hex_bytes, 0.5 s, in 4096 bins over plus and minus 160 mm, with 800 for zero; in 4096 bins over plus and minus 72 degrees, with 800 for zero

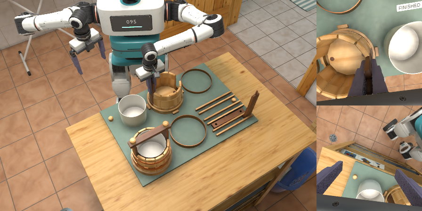R -339 1003 972, 0 100 0, 71 0 70, 128. L -58 1134 914, 0 100 1, -86 1 -51, 11. Base. Camera 1282, -2 81 58, 100 2 0

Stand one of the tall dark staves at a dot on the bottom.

800800800800800800000800800800800800800C42800800800
